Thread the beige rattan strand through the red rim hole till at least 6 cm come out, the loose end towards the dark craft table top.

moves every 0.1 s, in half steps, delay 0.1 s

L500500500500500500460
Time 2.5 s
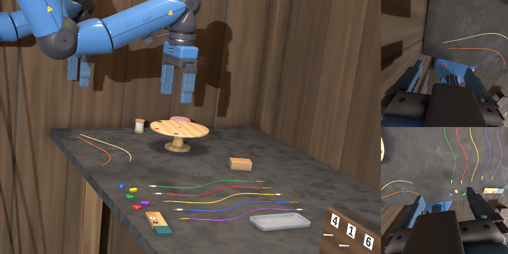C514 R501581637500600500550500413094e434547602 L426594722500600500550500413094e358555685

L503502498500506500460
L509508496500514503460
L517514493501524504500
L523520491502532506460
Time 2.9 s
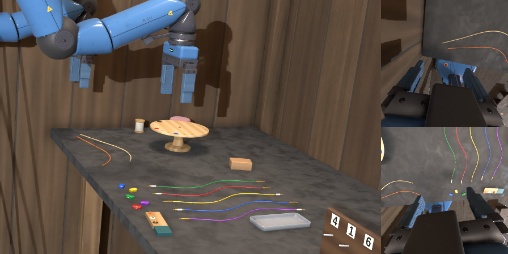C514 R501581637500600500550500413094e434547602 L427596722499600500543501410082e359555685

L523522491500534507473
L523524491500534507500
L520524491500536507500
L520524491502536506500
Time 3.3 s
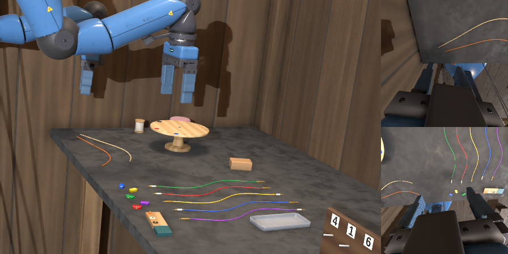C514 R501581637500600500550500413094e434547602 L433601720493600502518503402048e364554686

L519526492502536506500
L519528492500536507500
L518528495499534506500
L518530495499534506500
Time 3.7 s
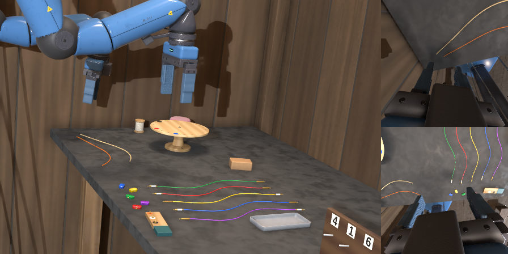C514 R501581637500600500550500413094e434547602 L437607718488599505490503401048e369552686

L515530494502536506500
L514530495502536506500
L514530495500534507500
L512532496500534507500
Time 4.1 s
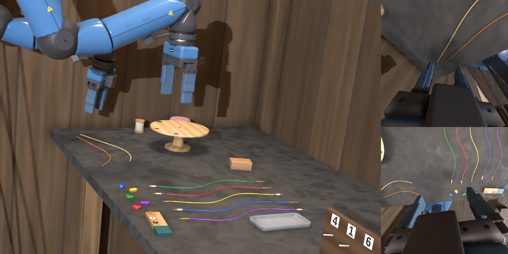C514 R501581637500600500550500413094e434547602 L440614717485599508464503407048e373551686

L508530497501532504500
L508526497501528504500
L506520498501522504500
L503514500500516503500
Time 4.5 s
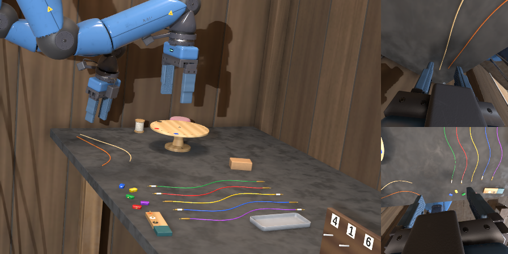C514 R501581637500600500550500413094e434547602 L443621716483598512443500418048e376550686

L500508500500510500500
hold
hold
L503502498500500500470
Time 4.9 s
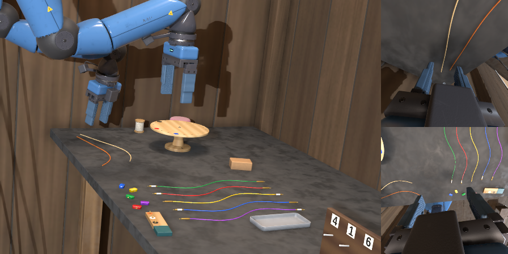C514 R501581637500600500550500413094e434547602 L443622716483598514438500421048e377550686

L515512490497498495500
L525524483492496489500
L528536480487496485500
L525542483486496483500
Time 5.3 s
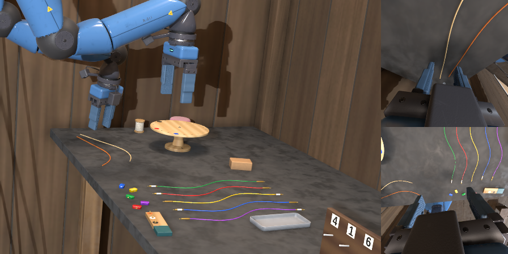C514 R501581637500600500550500413094e434547602 L446626714488599509440500420038e378549686

L515540490488498484500
L507532495492498486500
L502522496494498492500
L500512497497498495500
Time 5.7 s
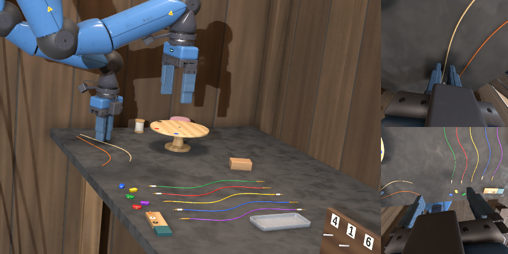C514 R501581637500600500550500413094e434547602 L449634711499600501441500419018e378549688

L500506500
hold
hold
hold
L500502500
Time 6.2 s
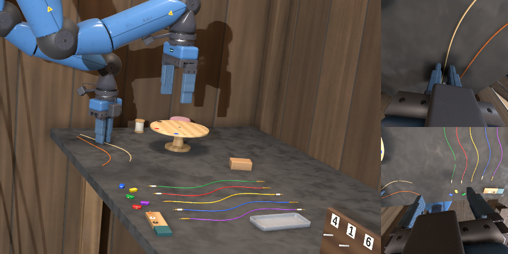C514 R501581637500600500550500413094e434547602 L450635711500600500442500419018e378549688

L500504500
hold
hold
L500502500500500500482
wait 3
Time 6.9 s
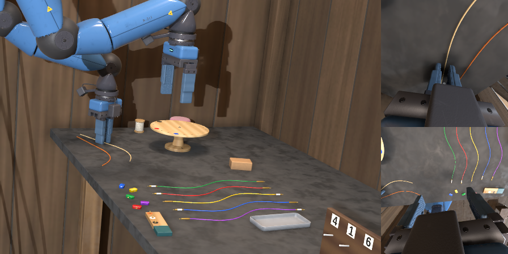C514 R501581637500600500550500413094e434547602 L450636711500600500442500419018e379549688

hold
hold
hold
hold
L502484499497500495500
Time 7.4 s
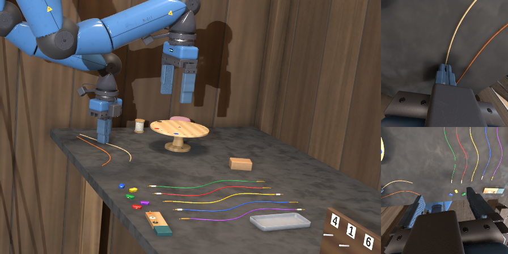C514 R501581637500600500550500413094e434547602 L450636711500600500442500419002e379549688

L504466499493500490500
L510454500490496485500
L514448500487494482500
L520444501484492477500
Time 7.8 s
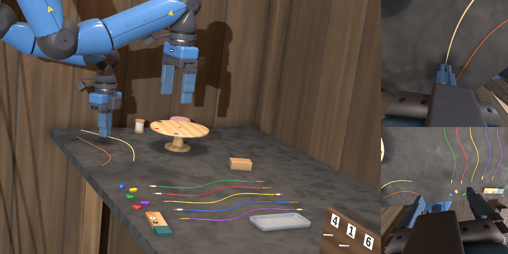C514 R501581637500600500550500413094e434547602 L451630711507600496443500418002e374551688

L526446502483490475500
L536446502484488474500
L539448500484488474500
L543450499483488473500
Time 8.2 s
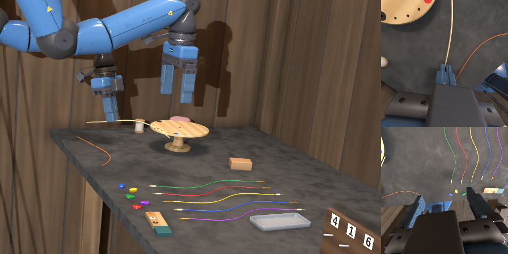C514 R501581637500600500550500413094e434547602 L457617712525596485449500414002e369552688

L547452497485488472500
L551454496488486472500
L554458496488484472500
L560462495488484472500
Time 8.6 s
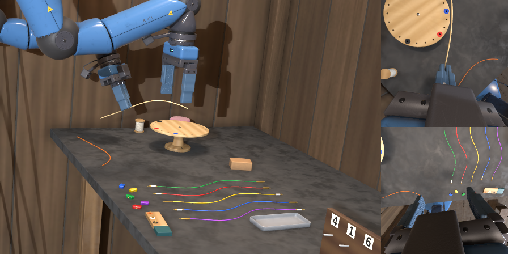C514 R501581637500600500550500413094e434547602 L467607711546586479458500409002e368552688

L563466492489484474500
L562474491493484476500
L557482491495484479500
L547490491495486486500
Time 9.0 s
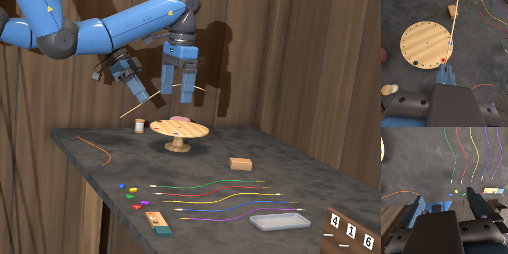C514 R501581637500600500550500413094e434547602 L481600710565574479469500405002e370552689

L537494494499490491500
L522498497499494496500
hold
hold
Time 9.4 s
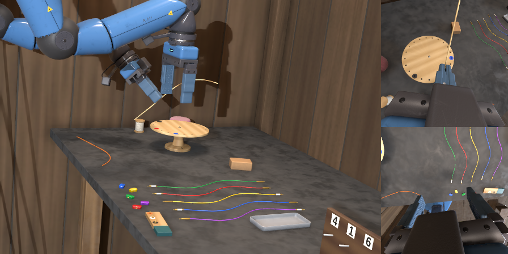C514 R501581637500600500550500413094e434547602 L489598708571568483477500403002e373551688

hold
hold
hold
hold
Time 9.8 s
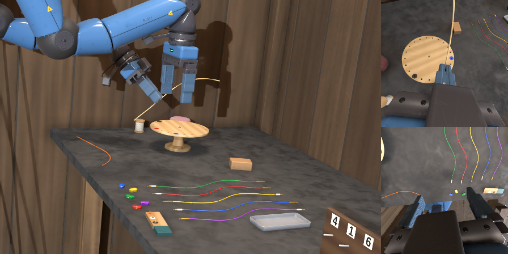C514 R501581637500600500550500413094e434547602 L489598708571568483477500403002e373551688

hold
hold
hold
hold
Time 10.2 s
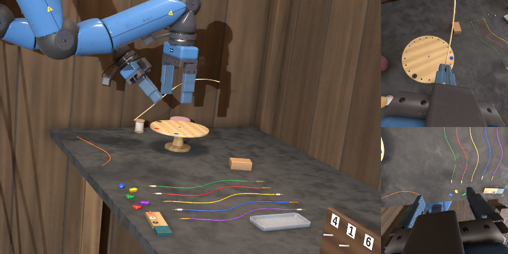C514 R501581637500600500550500413094e434547602 L489598708571568483477500403002e373551688

hold
hold
hold
hold
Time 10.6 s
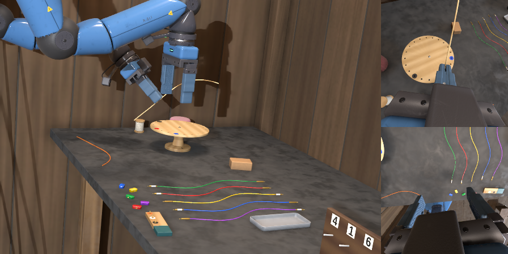C514 R501581637500600500550500413094e434547602 L489598708571568483477500403002e373551688

hold
hold
hold
hold
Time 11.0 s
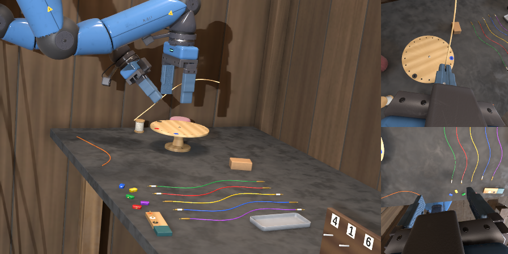C514 R501581637500600500550500413094e434547602 L489598708571568483477500403002e373551688

hold
hold
hold
hold
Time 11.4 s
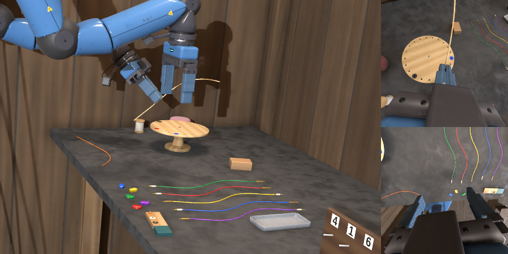C514 R501581637500600500550500413094e434547602 L489598708571568483477500403002e373551688

hold
hold
hold
hold
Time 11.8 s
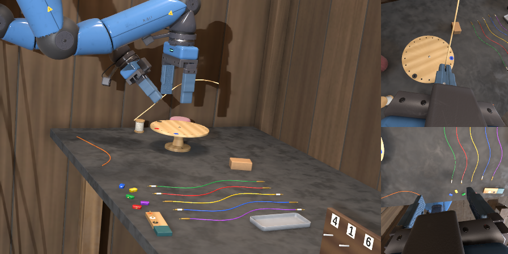C514 R501581637500600500550500413094e434547602 L489598708571568483477500403002e373551688

hold
hold
hold
hold
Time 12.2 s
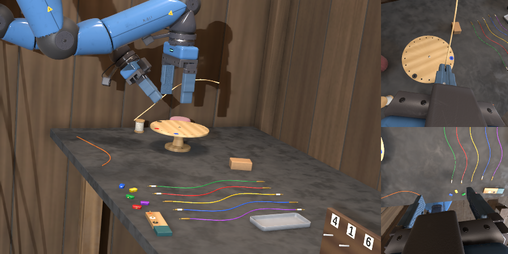C514 R501581637500600500550500413094e434547602 L489598708571568483477500403002e373551688

hold
hold
L506492498500500493500
L515486494497500485500
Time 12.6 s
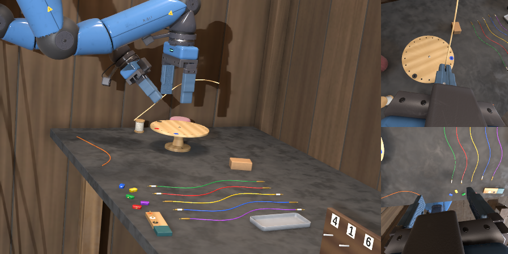C514 R501581637500600500550500413094e434547602 L489598708571568483477500403002e373551688

L522484489495500479500
L529482489494500475500
L535486487496500476500
L540490487495500479500
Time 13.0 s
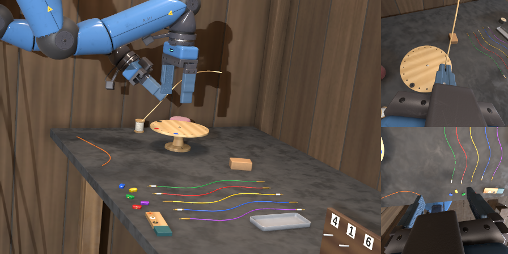C514 R501581637500600500550500413094e434547602 L494595706580556481477500403002e373551688

L535498487498500487500
L528504490498500494500
L518510495
L509512496
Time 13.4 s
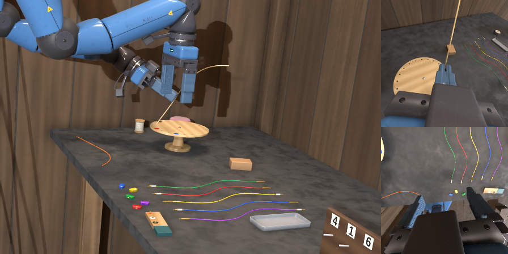C514 R501581637500600500550500413094e434547602 L501595704586547480477500403002e378549689

L499514498
L494512502
L492514503
L491514501
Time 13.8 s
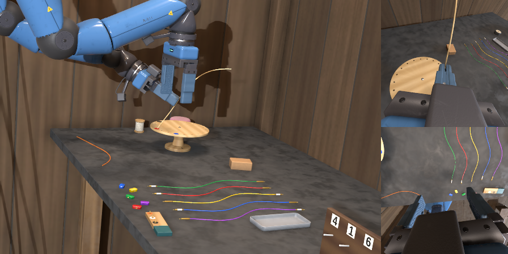C514 R501581637500600500550500413094e434547602 L502598704586547480477500403002e379548689

L490520502
L485526503
L482528503
L483526504
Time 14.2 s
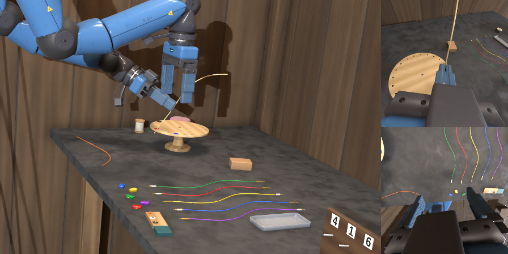C514 R501581637500600500550500413094e434547602 L500602704586547480477500403002e378549690

L490518502
L496506501
hold
hold
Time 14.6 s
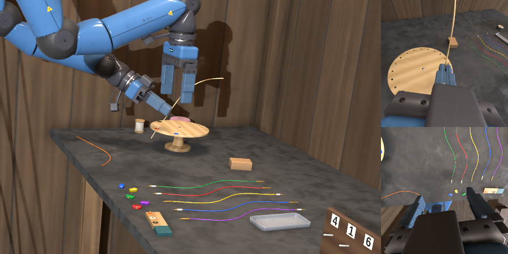C514 R501581637500600500550500413094e434547602 L498605705586547480477500403002e378549690

hold
hold
hold
L494512502500500497500
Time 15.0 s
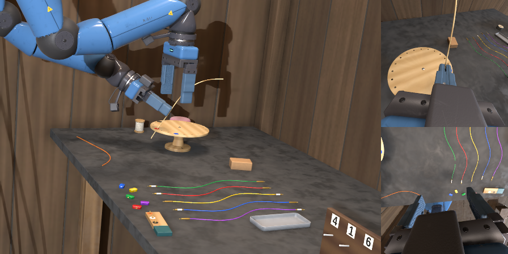C514 R501581637500600500550500413094e434547602 L498605705586547480477500403002e377549690

L487524502499500496500
L481530504499500496500
L482532505499500496500
L483528504499498496500
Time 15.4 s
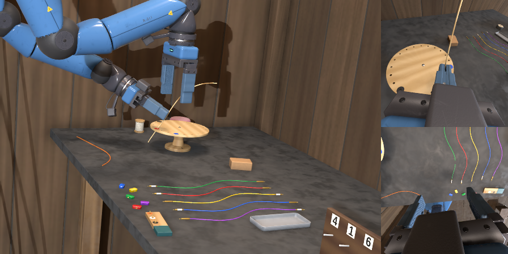C514 R501581637500600500550500413094e434547602 L495609705587544479477500403002e377549690

L488522504
L490520502499500498500
L494514502
hold
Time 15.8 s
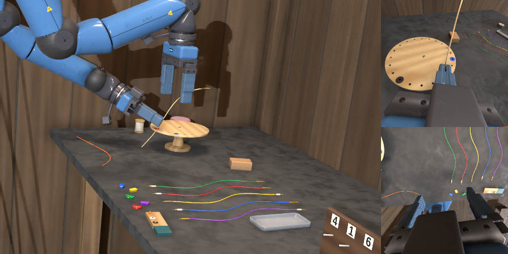C514 R501581637500600500550500413094e434547602 L492614706589542480477500403002e377549691

hold
hold
L500500500500500500527
hold
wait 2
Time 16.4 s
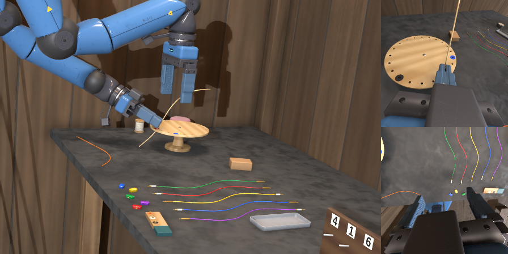C514 R501581637500600500550500413094e434547602 L492615706589542479477500403002e377549691

hold
hold
hold
hold
hold
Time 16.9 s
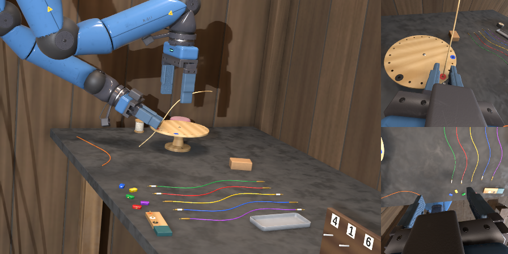C514 R501581637500600500550500413094e434547602 L492616706589542479477500403029e377549691

hold
L500500500
hold
hold
L484492502503500508500
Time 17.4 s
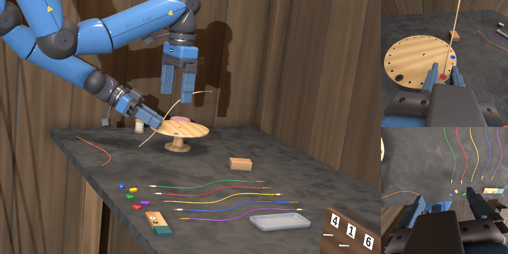C514 R501581637500600500550500413094e434547602 L492616706589542479477500403029e377549691

L465484505505502518500
L449478511506502525500
L440478515507500531500
L442482514507498531500
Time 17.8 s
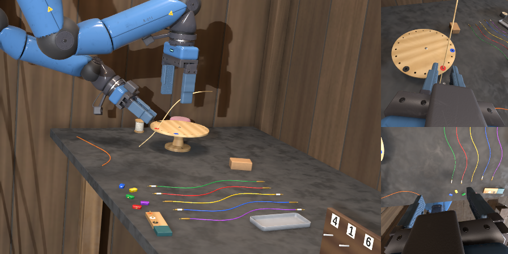C514 R501581637500600500550500413094e434547602 L483612708581555480476500403029e369552688

L450486513505498528500
L462490509503500522500
L473492507503500515500
L485496503501500509500
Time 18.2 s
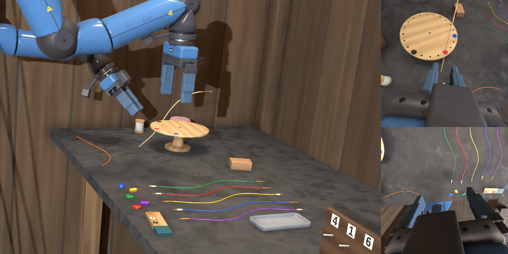C514 R501581637500600500550500413094e434547602 L473609710569570484477500403029e362554685

hold
hold
L500500500
hold
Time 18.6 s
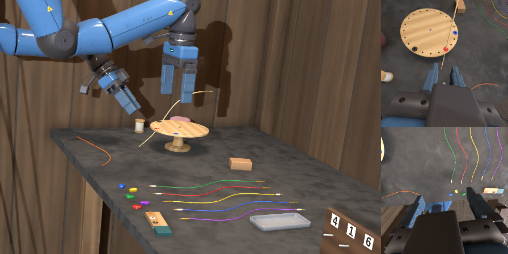C514 R501581637500600500550500413094e434547602 L472609710567572484477500403029e361554685

hold
hold
hold
hold
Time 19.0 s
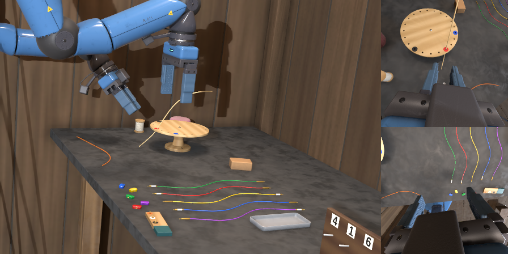C514 R501581637500600500550500413094e434547602 L472609711568572484477500403029e361554685

hold
